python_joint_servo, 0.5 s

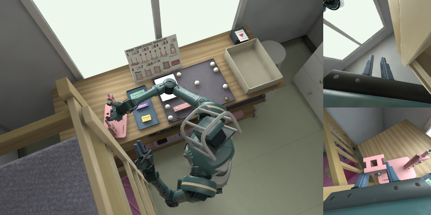R joints 83 28 -70 81 -125 70 -142, 671 -107 342, 68 17 -71, 24 -97 0, 43. L joints 21 10 -9 138 66 -24 114, 395 90 567, 44 -57 69, 24 82 53, 20. Torso joints 423. Base. Camera 126 387 1800, 15 -39 -91, -97 -23 -6
right.servo_j([1.456, 0.482, -1.223, 1.414, -2.190, 1.215, -2.472])
right.gripper.move(0.043)
left.servo_j([0.368, 0.173, -0.162, 2.416, 1.147, -0.417, 1.989])
left.gripper.move(0.020)
torso.move(0.423)
base.move(0.000, 0.000, 0.000)

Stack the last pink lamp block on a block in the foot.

right.servo_j([1.459, 0.406, -1.234, 1.254, -2.180, 1.156, -2.548])
right.gripper.move(0.034)
left.servo_j([0.368, 0.172, -0.162, 2.418, 1.145, -0.419, 1.991])
